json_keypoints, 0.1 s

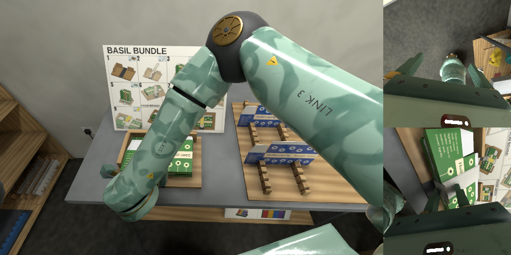R 394 16 59, 59 -17 -79, 75 -23 62, 37. L 309 586 102, -6 -5 -100, 67 -74 0, 110. Base. Head -15 50. Camera 134 -20 538, 62 -17 -77, -26 -97 0
{"right": {"points": [323.4, 37.0, 154.0, 373.1, 22.9, 42.1, 415.8, 10.0, 76.9]}, "left": {"points": [316.4, 591.6, 221.3, 352.7, 537.1, 101.5, 265.9, 633.9, 101.8]}, "base": [0.0, 0.0, 0.000], "head": [-0.262, 0.872]}

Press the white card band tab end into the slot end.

{"right": {"points": [313.1, 39.9, 139.9, 378.6, 20.5, 38.7, 410.2, 11.1, 71.6]}, "left": {"points": [316.8, 591.7, 221.1, 353.1, 537.2, 101.3, 266.3, 634.0, 101.6]}, "head": [-0.260, 0.872]}
